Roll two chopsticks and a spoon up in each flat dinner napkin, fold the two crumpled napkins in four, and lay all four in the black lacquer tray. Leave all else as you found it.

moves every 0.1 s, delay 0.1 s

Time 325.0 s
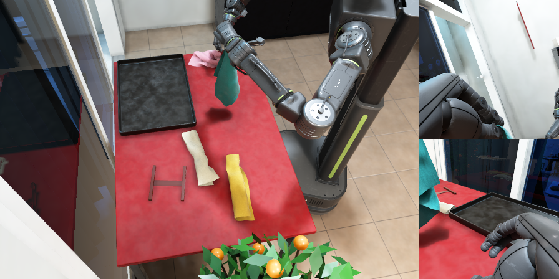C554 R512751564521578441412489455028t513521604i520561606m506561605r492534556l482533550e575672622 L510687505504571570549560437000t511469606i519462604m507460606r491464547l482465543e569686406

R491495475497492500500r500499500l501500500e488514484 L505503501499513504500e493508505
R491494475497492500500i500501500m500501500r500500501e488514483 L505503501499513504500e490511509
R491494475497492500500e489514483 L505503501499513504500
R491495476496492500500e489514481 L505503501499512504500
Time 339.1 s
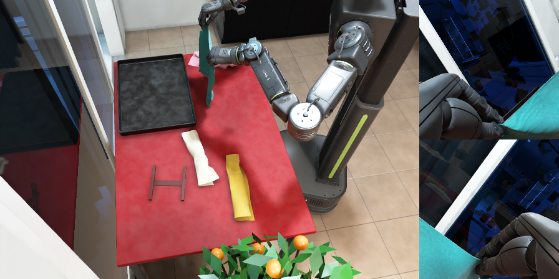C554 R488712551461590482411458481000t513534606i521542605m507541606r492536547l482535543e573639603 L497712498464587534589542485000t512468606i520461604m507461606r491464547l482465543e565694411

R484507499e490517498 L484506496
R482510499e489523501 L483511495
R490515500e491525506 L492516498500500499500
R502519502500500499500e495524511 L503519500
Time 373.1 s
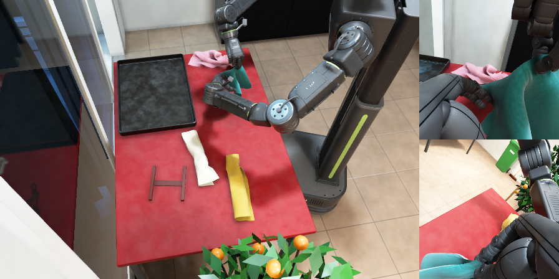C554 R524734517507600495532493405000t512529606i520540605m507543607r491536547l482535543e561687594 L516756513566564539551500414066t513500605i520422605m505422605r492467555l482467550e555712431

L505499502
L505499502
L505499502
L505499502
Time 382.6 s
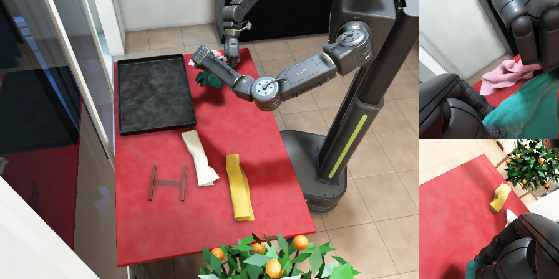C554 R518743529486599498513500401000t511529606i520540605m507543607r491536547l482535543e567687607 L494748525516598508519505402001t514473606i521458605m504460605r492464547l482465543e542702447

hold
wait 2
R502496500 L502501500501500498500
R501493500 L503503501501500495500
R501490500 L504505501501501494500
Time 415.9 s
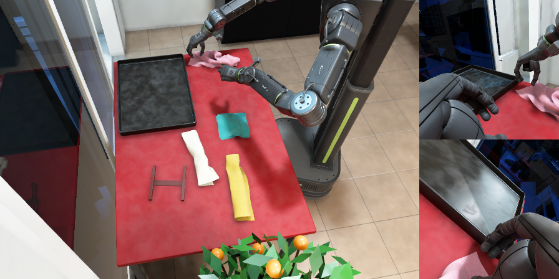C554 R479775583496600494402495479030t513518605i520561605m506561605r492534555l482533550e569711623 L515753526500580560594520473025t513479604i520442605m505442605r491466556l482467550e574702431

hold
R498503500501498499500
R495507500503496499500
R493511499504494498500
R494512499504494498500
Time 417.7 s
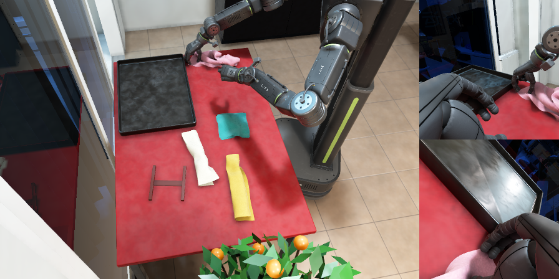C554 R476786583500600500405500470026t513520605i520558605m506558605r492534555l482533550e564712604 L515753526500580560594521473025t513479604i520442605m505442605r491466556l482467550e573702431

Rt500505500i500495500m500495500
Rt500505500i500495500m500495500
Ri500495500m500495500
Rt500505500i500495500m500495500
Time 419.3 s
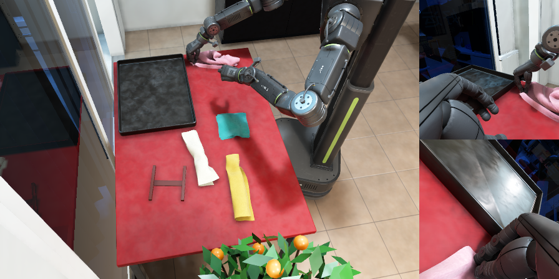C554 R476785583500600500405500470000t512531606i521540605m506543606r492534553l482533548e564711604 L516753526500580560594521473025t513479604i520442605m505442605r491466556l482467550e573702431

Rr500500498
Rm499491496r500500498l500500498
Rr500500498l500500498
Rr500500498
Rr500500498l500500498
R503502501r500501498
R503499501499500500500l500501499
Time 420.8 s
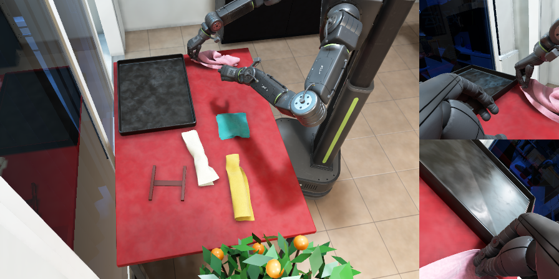C554 R477778583497600495405496470000t513533606i520538604m506543607r491536547l482535543e567711618 L515753526500580560594520473025t513479604i520442605m505442605r491466556l482467550e574702431

R503491500
R503494501
R502496500499500500500
hold
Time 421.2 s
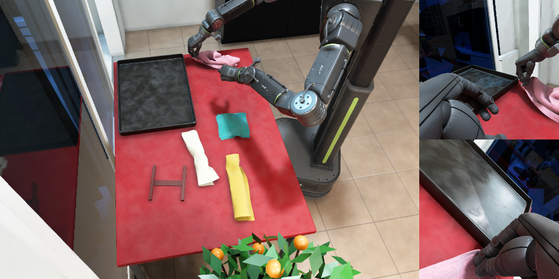C554 R477776583497600494405495470000t513533606i520538604m506543607r491536547l482535543e567710620 L515753526500580560594521473025t513479604i520442605m505442605r491466556l482467550e574702431

hold
hold
R503495500499499501500
R505489500498499501500
R508480499497500502500
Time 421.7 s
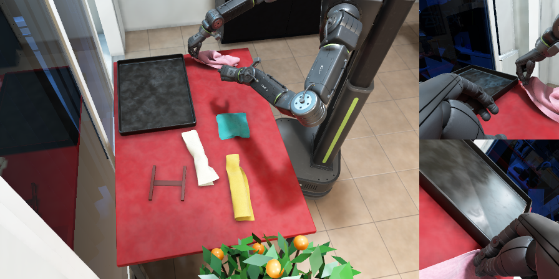C554 R478775583496600493405494469000t513533606i520538604m506543607r491536547l482535543e567710621 L515753526500580560594520473025t513479604i520442605m505442605r491466556l482467550e574702431

R511473498496500503500
R512468497495500504500
R513465496494499504500
R514464495494499504500
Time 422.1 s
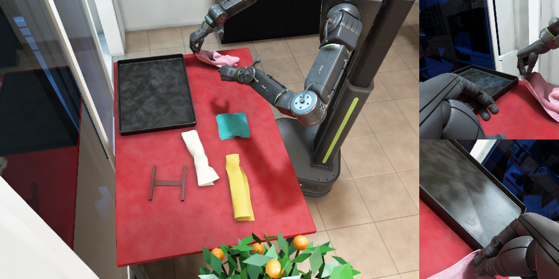C554 R481766582493599489405489470000t513533606i520538604m506543607r491536547l482535543e571708630 L515753526500580560594520473025t513479604i520442605m505442605r491466556l482467550e574702431

R514464495494499504500
R515464494494500504500
R515464494494499504500e507491519
R515464493494499504500
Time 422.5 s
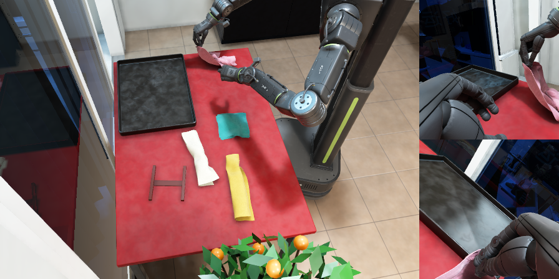C554 R485754579488598482406483470000t513533606i520538604m506543607r491536547l482535543e574707638 L515753526500580560594520473025t513479604i520442605m505442605r491466556l482467550e574702431

R515464493494499504500
R515464492494500504500
R515465492494500504500
R515465491494499504500
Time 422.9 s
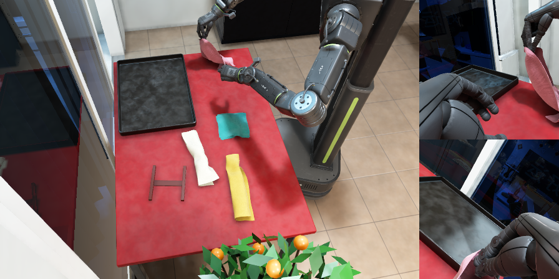C554 R489742577483595475407476471000t513533606i520538604m506543607r491536547l482535543e577704643 L515753526500580560594520473025t513479604i520442605m505442605r491466556l482467550e573702431

R515465491494499504500
R515465491494499504500
R515465491495499505500
R515464491494499505500
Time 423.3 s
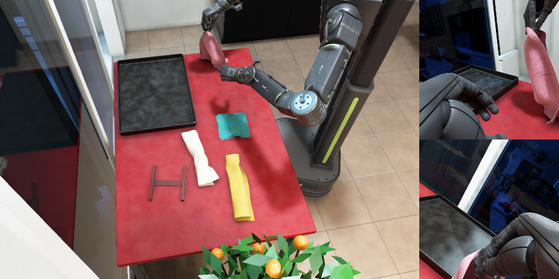C554 R494730573478593469409469472000t513533606i520538604m506543607r491536547l482535543e579703646 L515753526500580560594520473025t513479604i520442605m505442605r491466556l482467550e573702431

R514464492495499505500
R513464493494499505500e503492507
R513464492494499505500
R513464493494498506500
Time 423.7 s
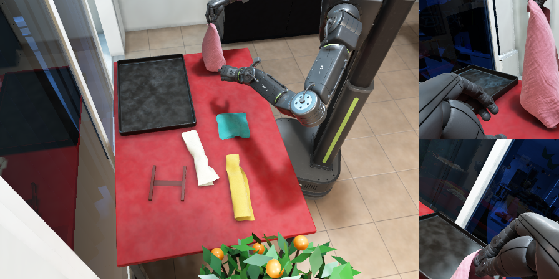C554 R498717570473589463411462473000t513533606i520538604m506543607r491536547l482535543e580701648 L515753526500580560594520473025t513479604i520442605m505442605r491466556l482467550e573702431

R513464493495498506500
R512464494495498506500
R512464493495498506500
R512466494495498506500
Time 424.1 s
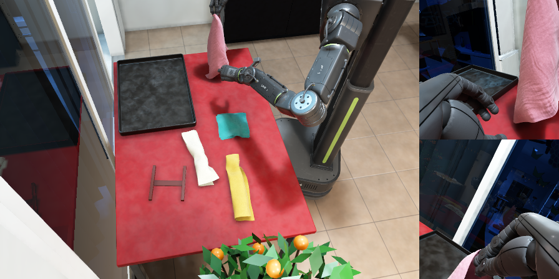C554 R502705567468584457415454474000t513533606i520538604m506543607r491536547l482535543e581699650 L515753526500580560594520473025t513479604i520442605m505442605r491466556l482467550e574702431

R511468495495498506500
R509472496495499505500
R508475496496499505500
R506479497497499504500
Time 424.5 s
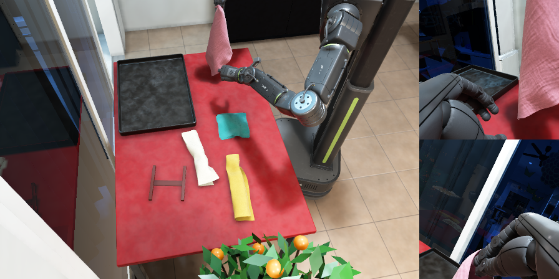C554 R505694565463580452419447476000t513533606i520538604m506543607r491536547l482535543e581698650 L515753526500580560594520473025t513479604i520442605m505442605r491466556l482467550e573702431

R506482497498499504500
R505486498498499503500e499494502
R504489499
hold
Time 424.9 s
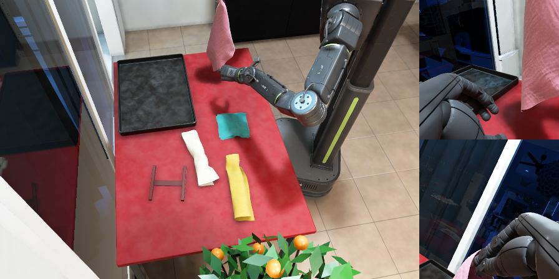C554 R506688564460577450421443476000t513533606i520538604m506543607r491536547l482535543e581696651 L515753526500580560594520473025t513479604i520442605m505442605r491466556l482467550e573702431

R502497500499500501500
hold
hold
hold
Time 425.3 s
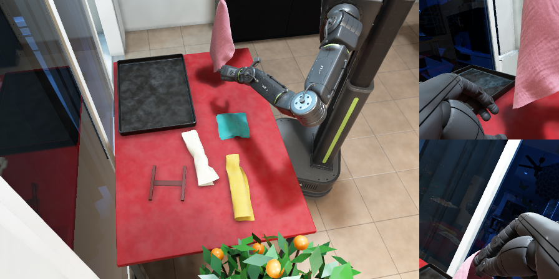C554 R507687564459576449422442477000t513533606i520538604m506543607r491536547l482535543e581696651 L515753526500580560594520473025t513479604i520442605m505442605r491466556l482467550e573702431

hold
hold
hold
hold
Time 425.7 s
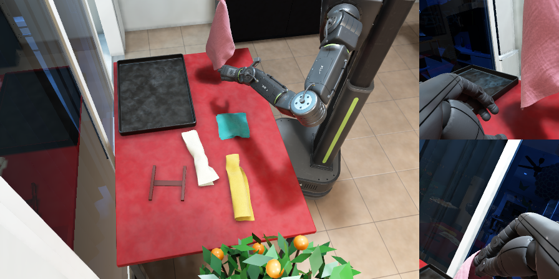C554 R507687564459576449422442477000t513533606i520538604m506543607r491536547l482535543e581696651 L515753526500580560594520473025t513479604i520442605m505442605r491466556l482467550e573702431

hold
hold
hold
hold
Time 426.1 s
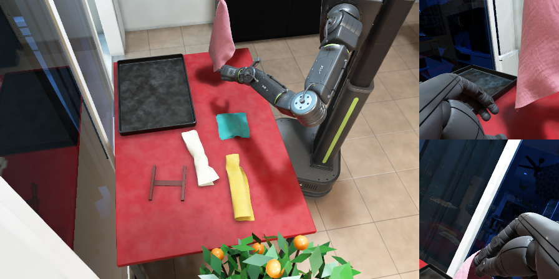C554 R507687564459576449422442477000t513533606i520538604m506543607r491536547l482535543e581696651 L515753526500580560594520473025t513479604i520442605m505442605r491466556l482467550e573702431

hold
hold
hold
hold
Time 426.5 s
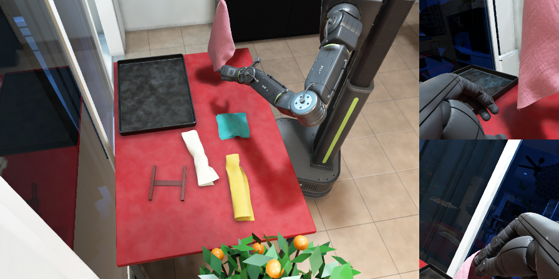C554 R507687564459576449422442477000t513533606i520538604m506543607r491536547l482535543e581696651 L515753526500580560594520473025t513479604i520442605m505442605r491466556l482467550e573702431

hold
hold
hold
hold
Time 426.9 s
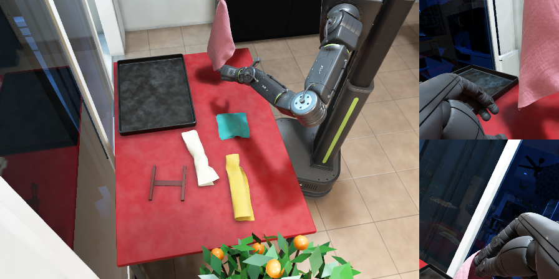C554 R507687564459576449422442477000t513533606i520538604m506543607r491536547l482535543e581696651 L515753526500580560594520473025t513479604i520442605m505442605r491466556l482467550e573702431

hold
hold
hold
hold
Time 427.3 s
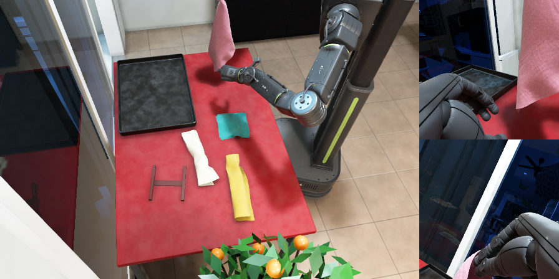C554 R507687564459576449422442477000t513533606i520538604m506543607r491536547l482535543e581696651 L515753526500580560594520473025t513479604i520442605m505442605r491466556l482467550e573702431

hold
hold
hold
hold
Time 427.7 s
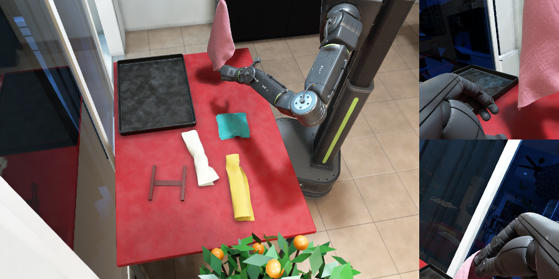C554 R507687564459576449422442477000t513533606i520538604m506543607r491536547l482535543e581696651 L515753526500580560594520473025t513479604i520442605m505442605r491466556l482467550e573702431

L499502503504498499500t500502500i500498500m500498500
L497504506508496499500
L494508511513493498500m500499500
L492510514516491498500
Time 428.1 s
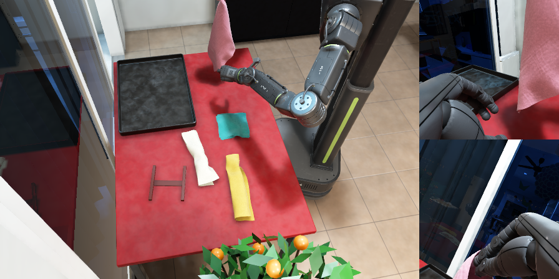C554 R507687564459576449422442477000t513533606i520538604m506543607r491536547l482535543e581696651 L515754527499576565595521476028t513481604i520441605m505440605r491466556l482467550e575707432

L490511515518490498500
L490512515519490499500
L490512515520489500500
L491513515519489501500
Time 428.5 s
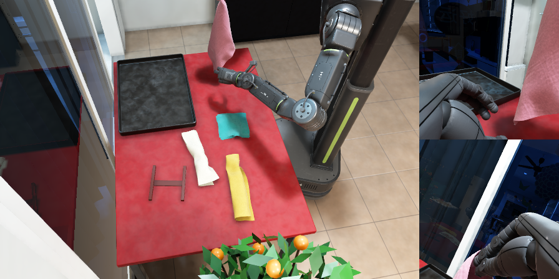C554 R507687564460576449422442477000t513533606i520538604m506543607r491536547l482535543e581696651 L511758533493561579597522491028t513481604i520440605m505440605r491466556l482467550e582722440

L491512514519489502500
L492512514517490503500
L493510512516491503500
L494509511513493503500
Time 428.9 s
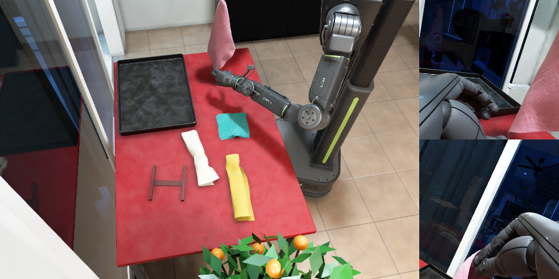C554 R507687564459576449422442477000t513533606i520538604m506543607r491536547l482535543e581696651 L507761538482542589597524508028t513481604i520440605m505440605r491466556l482467550e592738453

L496507508510494502500
L497505507507496502500
L499503504504497501500
hold
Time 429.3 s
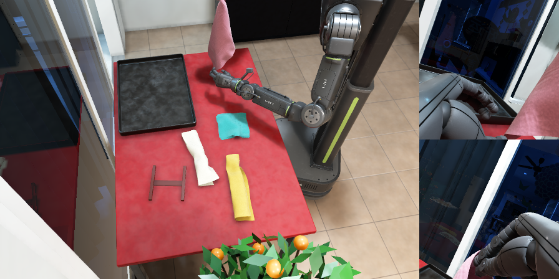C554 R507687564459576449422442477000t513533606i520538604m506543607r491536547l482535543e581696651 L505763541476531592595524517028t513481604i520440605m505440605r491466556l482467550e597743462

hold
hold
L500502502
L499506505
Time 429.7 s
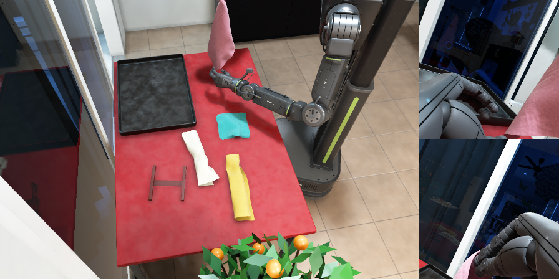C554 R507687564459576449422442477000t513533606i520538604m506543607r491536547l482535543e581696651 L505764541475530592595524518028t513481604i520440605m505440605r491466556l482467550e597744463

L498509509
L497510511
L497510512
L496508513
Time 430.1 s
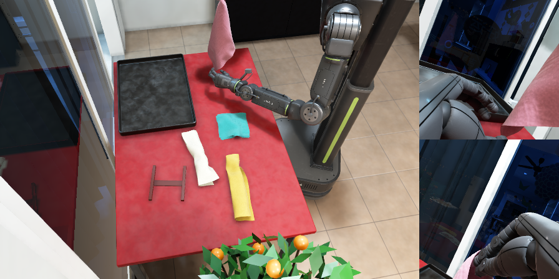C554 R507687564459576449422442477000t513533606i520538604m506543607r491536547l482535543e581696651 L504767545475530592595524518028t513481604i520440605m505440605r491466556l482467550e596745467

L496505515
L496503515
L496502515
L497501513
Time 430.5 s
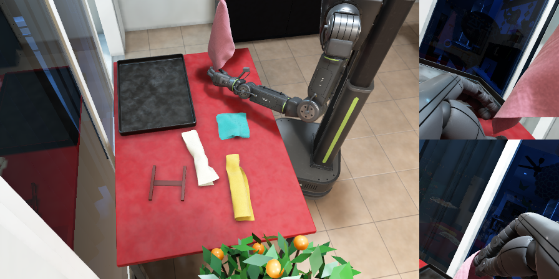C554 R507687564459576449422442477000t513533606i520538604m506543607r491536547l482535543e581696651 L502769550475530592595524518028t513481604i520440605m505440605r491466556l482467550e594747472

L498501511
L498500508
hold
R501499500
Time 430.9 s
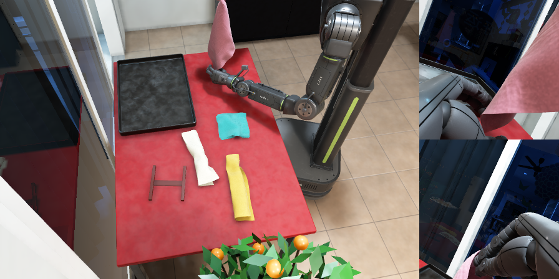C554 R507687564459576449422442477000t513533606i520538604m506543607r491536547l482535543e581696651 L501769553475530592595524518028t513481604i520440605m505440605r491466556l482467550e593747475

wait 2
Lt500495500i500506500m500505500
hold
Lt500495500i500506500m500506500
Lt500496500i500506500m500506500
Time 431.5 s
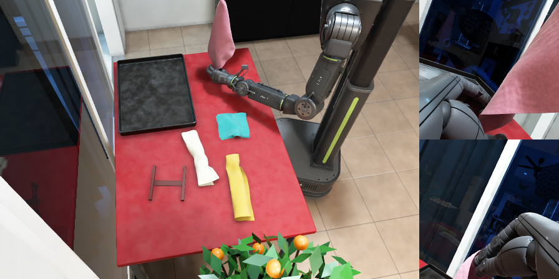C554 R507687564459576449422442477000t513533606i520538604m506543607r491536547l482535543e581696651 L501769553475530592595524518020t513477604i520445606m505445605r491466556l482467550e593747475

Lt500496500i500506500m500506500
Lt500496500i500506500m500506500
Lt500496500i500506500m500506500
Lt500496500i500506500m500506500
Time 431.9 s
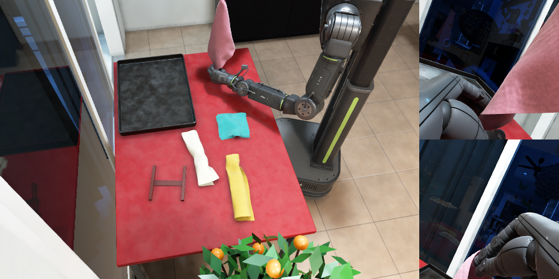C554 R507687564459576449422442477000t513533606i520538604m506543607r491536547l482535543e581696651 L501769553475530592595524518008t513473604i520452606m505452606r491466556l482467550e593747475

Lt500496500i500505499m500505499
Lt499495500
Lt499495500i499505498m500506500
Lt500495500
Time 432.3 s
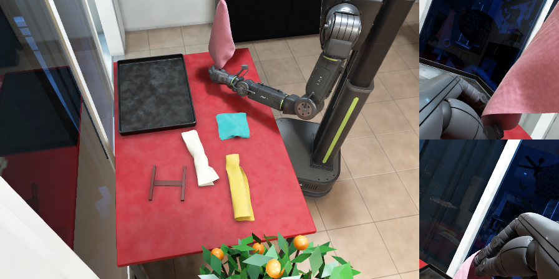C554 R507687564459576449422442477000t513533606i520538604m506543607r491536547l482535543e581696651 L501769553475530592595524518000t513468605i520458605m505457605r491466556l482467550e593747475

Lt500494500
hold
Lt501490497i499502500m499505497r500500499
Lt501486495i498504499m498508496r500500497l500500498
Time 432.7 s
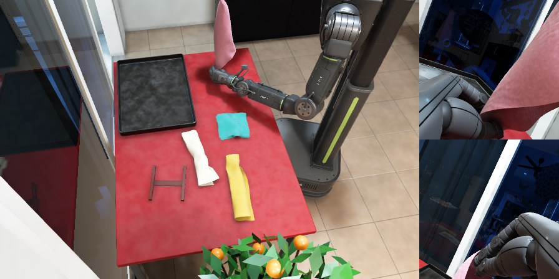C554 R507687564459576449422442477000t513533606i520538604m506543607r491536547l482535543e581696651 L501769553475530592595524518000t512468606i520459605m506459607r491466556l482467550e593747475

Lt501484494i498506498m498508495
hold
Lt502486495r500500498l501500498
Lr500500498
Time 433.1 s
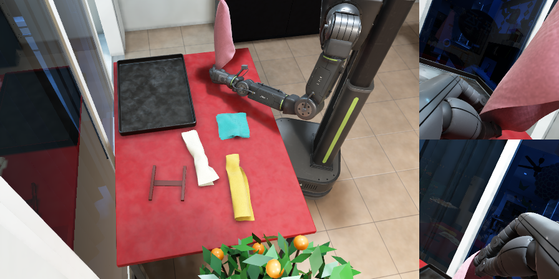C554 R507687564459576449422442477000t513533606i520538604m506543607r491536547l482535543e581696651 L501769553475530592595524518000t511466605i521459605m503460606r492466553l482467548e593747475

Lr500500498l501500498
Lr500500498l500500498
Lr500500498
Lr500500498l500500498
